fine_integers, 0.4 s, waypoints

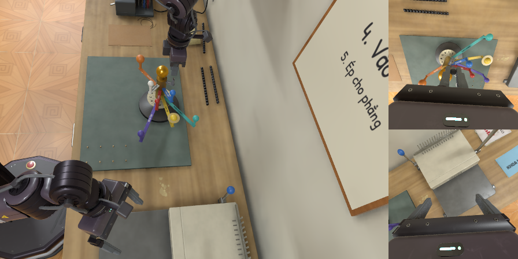R 597 -125 281, 47 -5 -88, -10 -99 1, 110. L 576 397 259, -1 -1 -100, 30 -95 0, 14. Base. Camera 672 -252 984, 3 52 -85, 96 22 16
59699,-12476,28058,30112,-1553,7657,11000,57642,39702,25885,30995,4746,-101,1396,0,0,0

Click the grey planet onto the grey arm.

59648,-12501,28079,30107,-1552,7665,11000,57902,40022,25460,31028,4754,-27,0,10,-11,1
